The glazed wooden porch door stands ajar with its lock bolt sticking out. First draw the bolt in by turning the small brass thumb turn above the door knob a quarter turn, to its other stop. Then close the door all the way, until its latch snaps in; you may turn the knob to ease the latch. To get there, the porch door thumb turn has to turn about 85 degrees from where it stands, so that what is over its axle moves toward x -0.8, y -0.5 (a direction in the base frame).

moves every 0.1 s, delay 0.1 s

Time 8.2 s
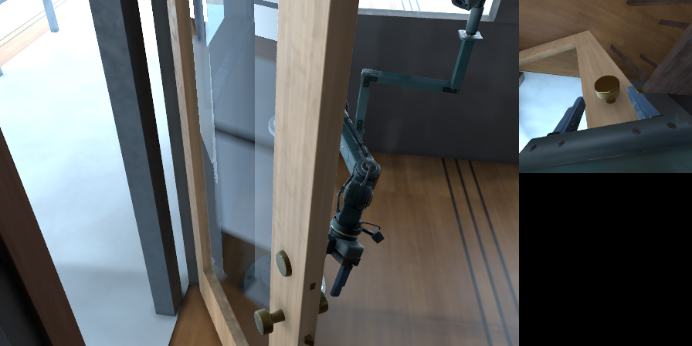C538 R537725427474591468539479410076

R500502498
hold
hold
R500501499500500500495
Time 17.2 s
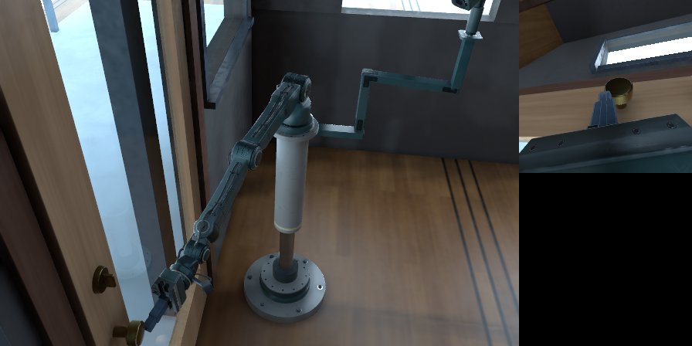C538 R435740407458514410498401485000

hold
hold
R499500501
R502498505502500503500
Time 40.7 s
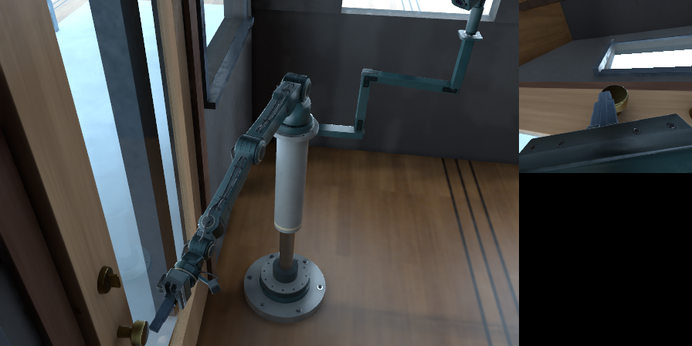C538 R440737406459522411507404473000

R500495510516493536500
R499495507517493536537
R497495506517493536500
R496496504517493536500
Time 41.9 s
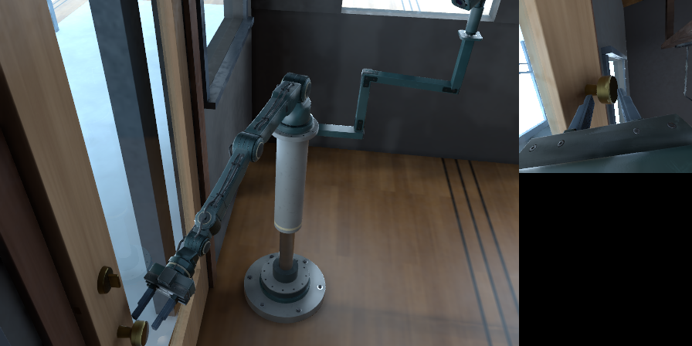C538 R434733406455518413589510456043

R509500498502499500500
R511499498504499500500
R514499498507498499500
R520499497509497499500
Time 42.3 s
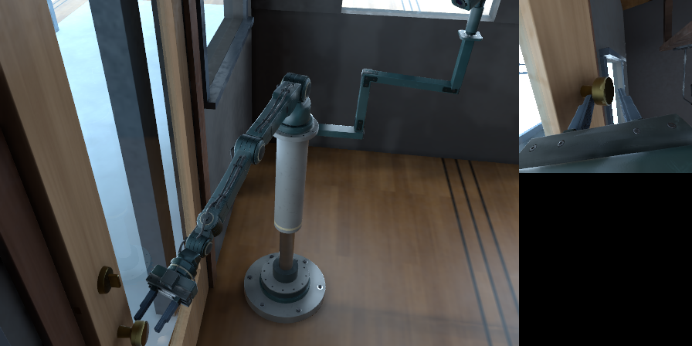C538 R436733405456521413590511457044

R526498496511496499500
R531498496512495499500
R534498496513494499500
R534498496513494499500
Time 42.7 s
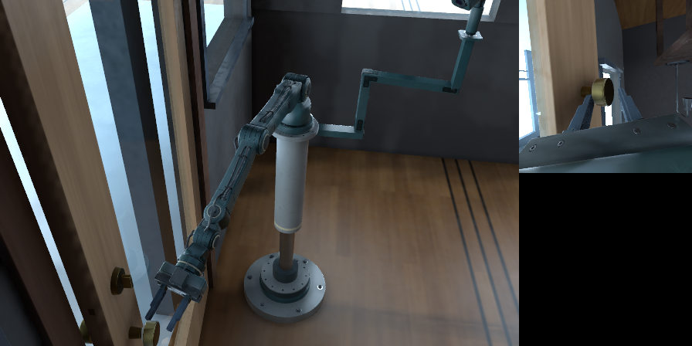C538 R444733406458535416591516462044

R533498497513494499500
R531498498513494500500
R527498499512495500500
R523498500510496500500
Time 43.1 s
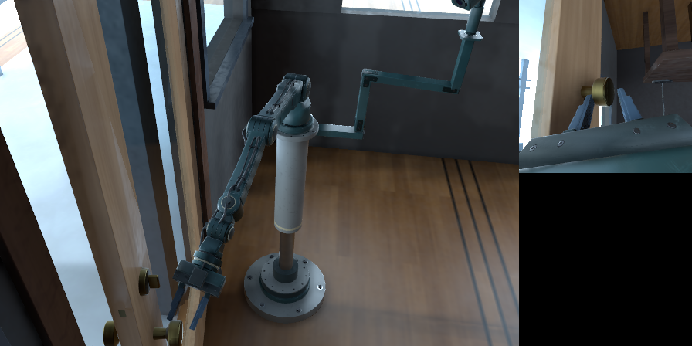C538 R458732405465553423594523473043

R518498501508497500500
R513499501507498500500
R509499501505499500500
R506500501503499500500
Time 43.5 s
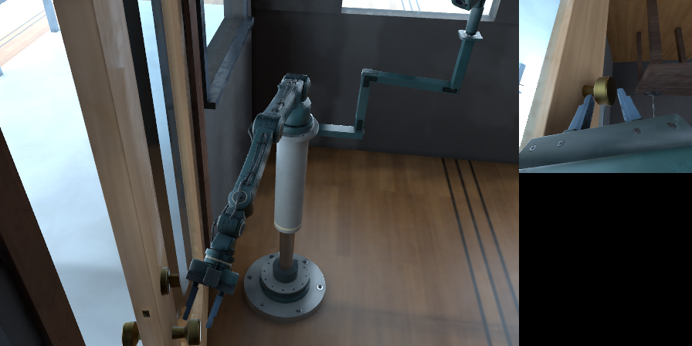C538 R465731405467561427594525479043

hold
hold
hold
R500500500500500500460
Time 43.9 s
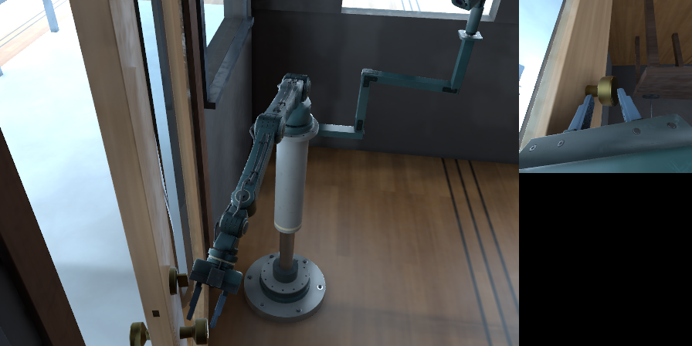C538 R466731406468563429595526480043

R500500500500500500460
R500500500500500500460
hold
R500500500500500500463
hold
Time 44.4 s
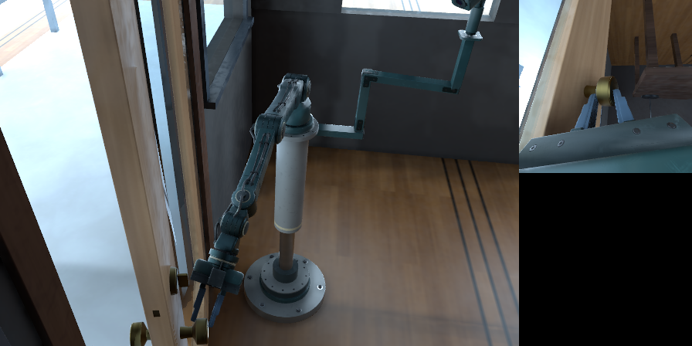C538 R467731405469563429595526481028

R498500501
R499503501498500500500
R498507501495501500500
R493510501491502500500
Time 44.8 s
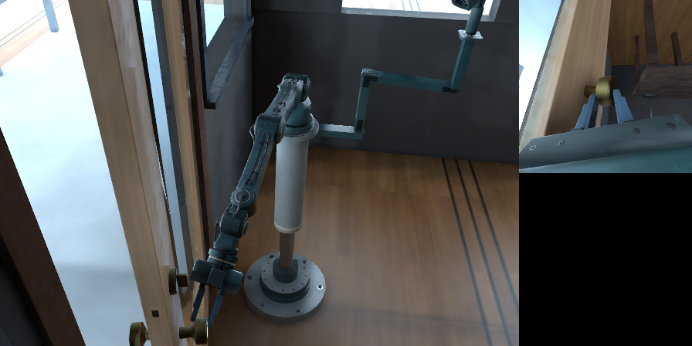C538 R466731405469562428595525480028

R487513501488502500500
R481515501486502499500
R478517501486503499500
R478518501487503499500
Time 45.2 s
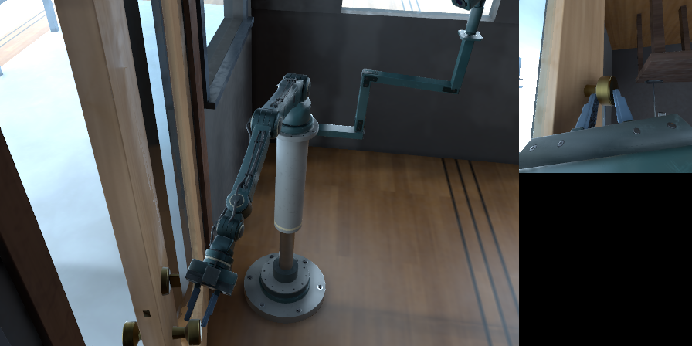C538 R462732405467546418594521473028

R480518500488503499500
R485518500489502499500
R490518499490502499500
R495518499494501499500
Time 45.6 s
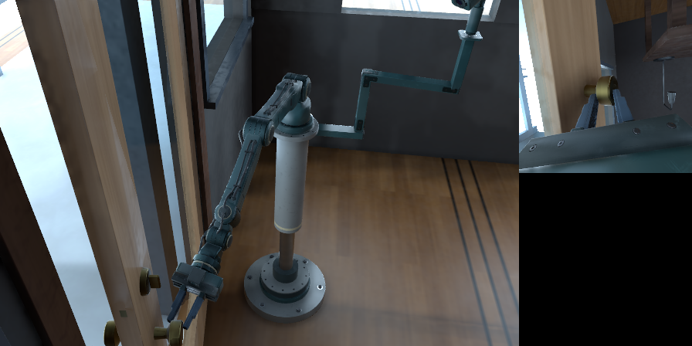C538 R452733405462523410593512464028

R500517499498500499500
R503517499501499499500
hold
hold
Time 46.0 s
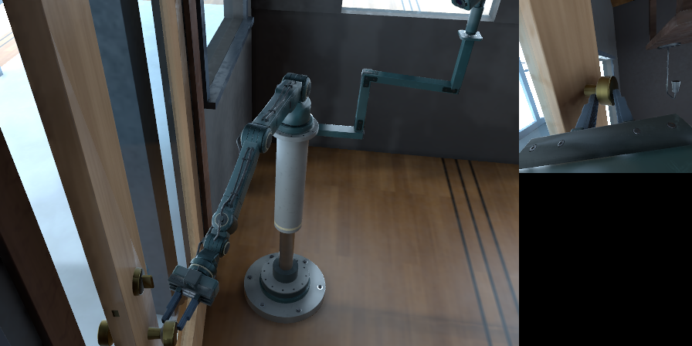C538 R450733405461516409592510462028

R499516498504500499500
R492516498
R482517498504502499500
R474517498504503499500
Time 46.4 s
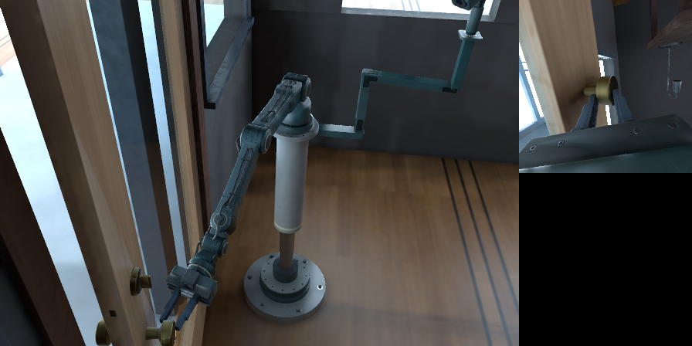C538 R448733405460516409592510462028

R472517499504504499500
R475517500504503498500
R475517504504503498500
R467514514504504498500
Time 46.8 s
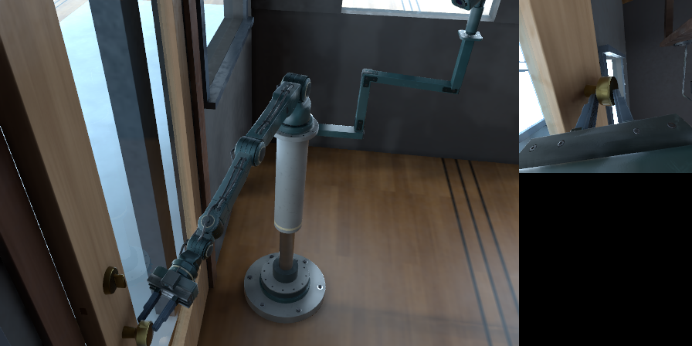C538 R435733405455516412589510456028

R459512522503506498500
R458507524503507500500
R455503525503509501500
R499500500500500500500
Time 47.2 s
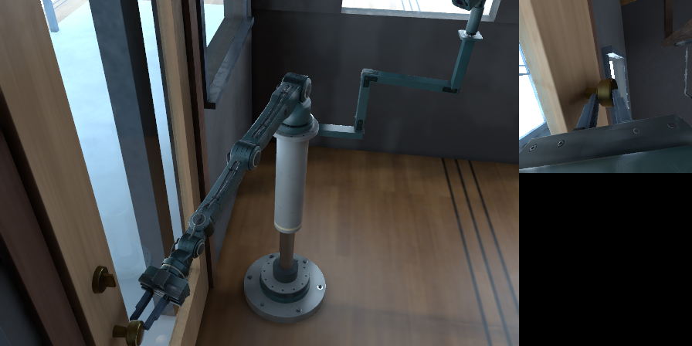C538 R431734407457517411590507458026

hold
hold
R498500501
hold
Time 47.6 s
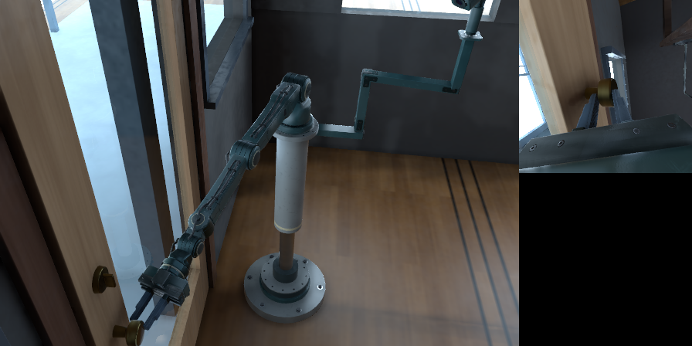C538 R431734407458517411591506458026

R498501501
R496507503501501500500
R494513505502501500500
R493518506
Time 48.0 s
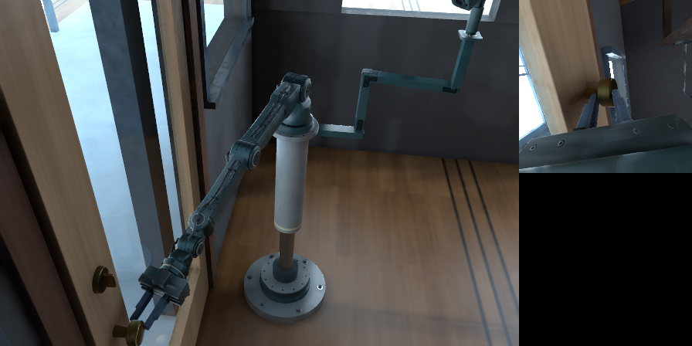C538 R431734407458517411591506458026

R492522507504501499500
R492525508
R492526509506501499500
R493526509507501499500
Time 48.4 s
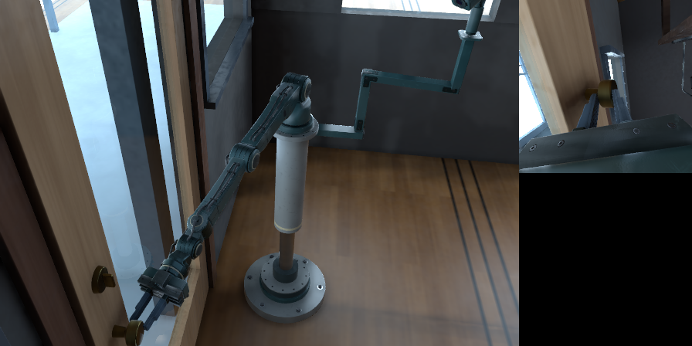C538 R431736407460515410592505460025

R493523507
hold
R498515504
hold
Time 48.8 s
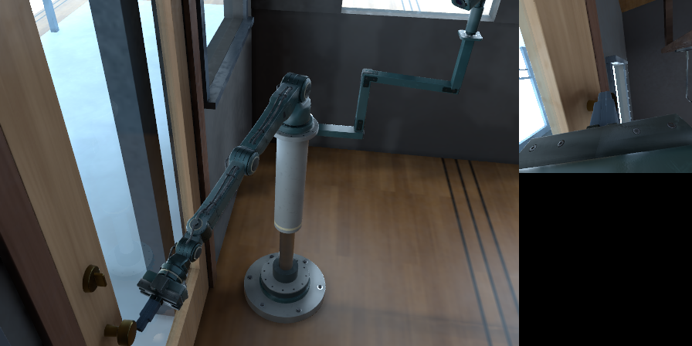C538 R429742409457520412590507458000

hold
hold
R510499498500497499540
R521497495499495499540
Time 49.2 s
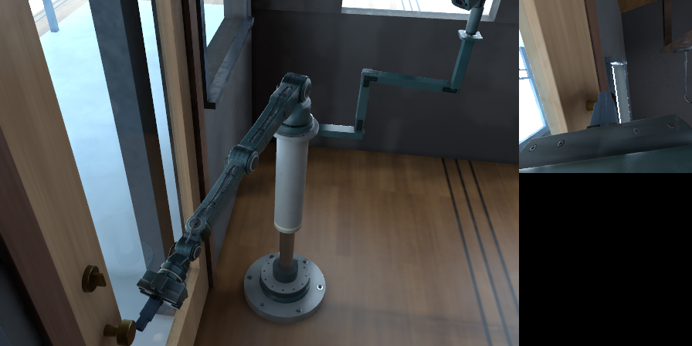C538 R431742409460521411591506460000

R530492491498492499540
R535489489499491498540
R532483488499491498540
R525481489499492498540
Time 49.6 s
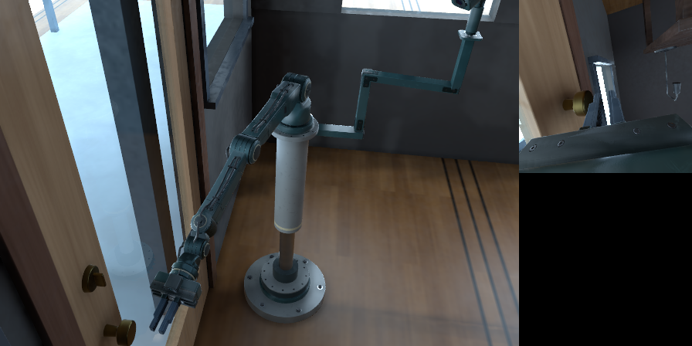C538 R444737404471519406596503471034

R513483492499495499540
R505486495500497499540
R498490498500498500537
R494495500
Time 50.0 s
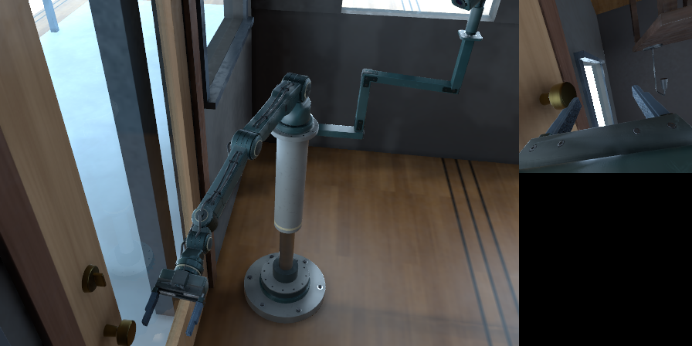C538 R447731402476519405597502476102

R495500500500500500500
hold
hold
hold
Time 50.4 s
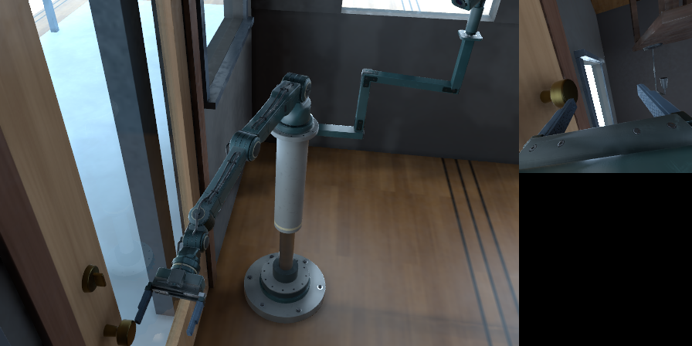C538 R446731402477519405597502476110

R498500500
R497500500
R496500500
R496500500
R492501502500501500500
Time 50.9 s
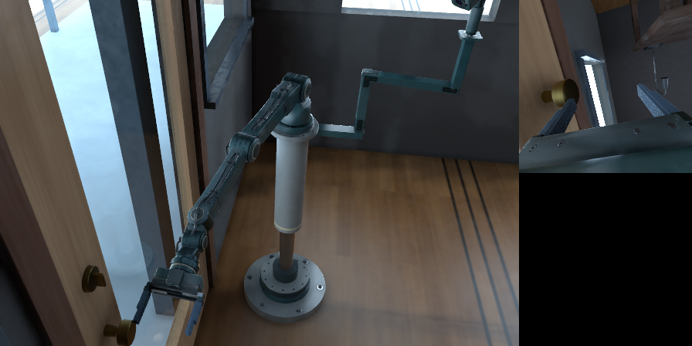C538 R445731402477519405597502477109

R489503504
R484506506501502499500
R481509508501503499500
R479513510
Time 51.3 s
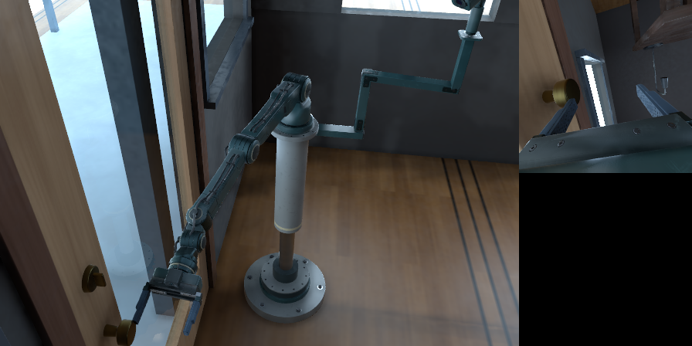C538 R444731402477519405597502477106

R478516511502504499500
R478520511504505498500
R477523512
R480525512
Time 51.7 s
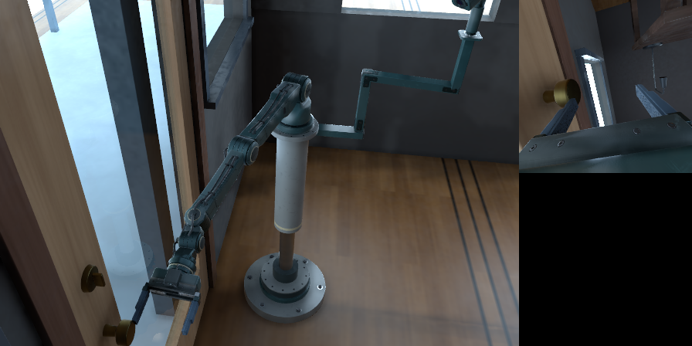C538 R443731403477517404597503478106

R489519508503504496500
R490518508504504496500
R490516507
hold
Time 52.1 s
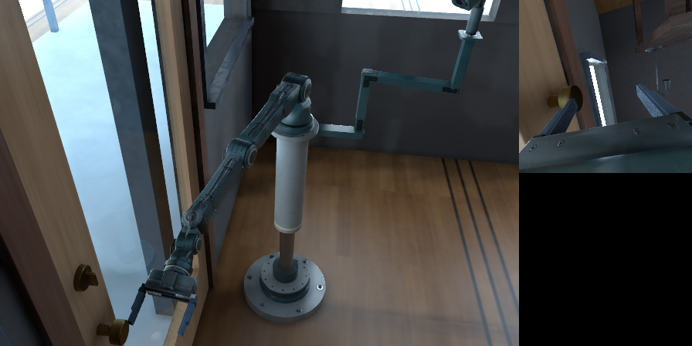C538 R441735404476519405597504477107

hold
hold
R502499504
R505497509
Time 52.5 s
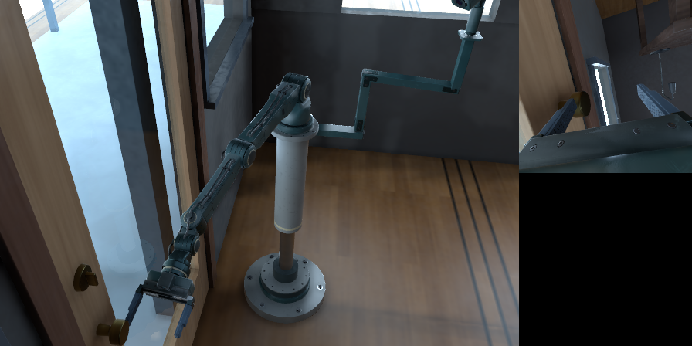C538 R438739406474522406596502474110

R507495513
R510496517
R511495519
R514495521
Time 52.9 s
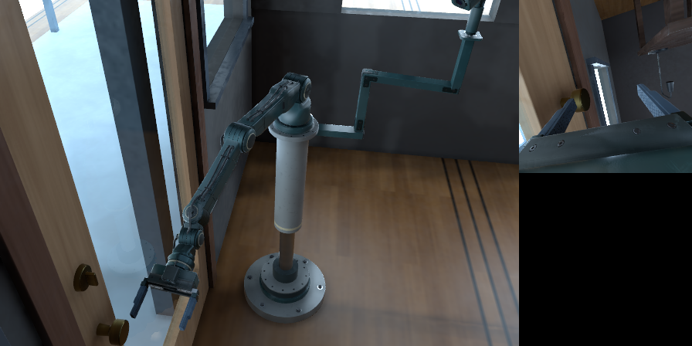C538 R441737411474522406596501474110

R519494525
R523493527
R526493527
R526494524
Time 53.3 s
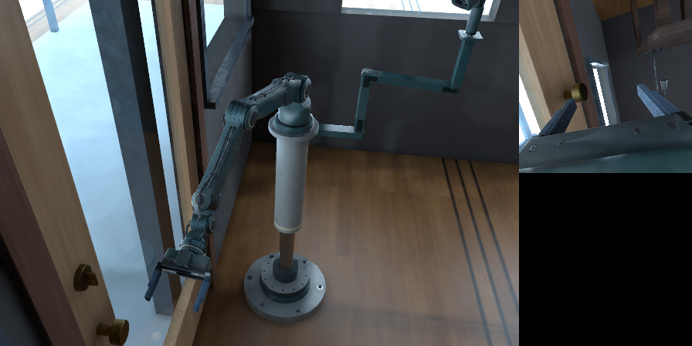C538 R450734423474522406596501474110

R520496517
R512498510
R506499504
hold
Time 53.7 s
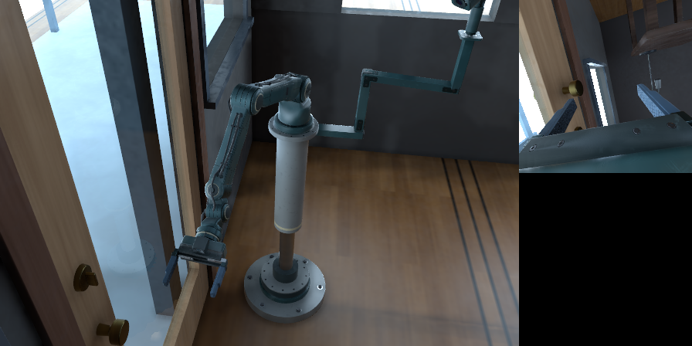C538 R457733430474522406596501474110

hold
hold
hold
hold
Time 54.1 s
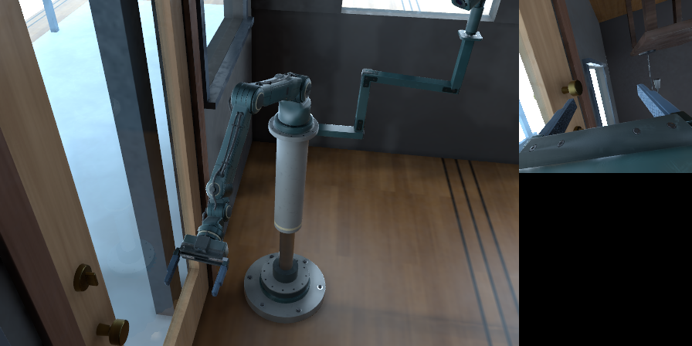C538 R458732430474522406596501474110

hold
hold
hold
hold
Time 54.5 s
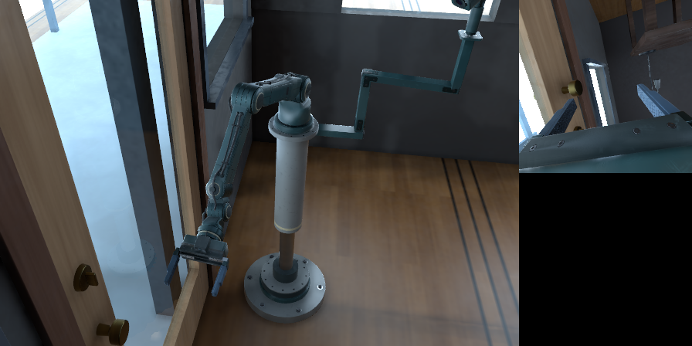C538 R458732430474522406596501474110

done
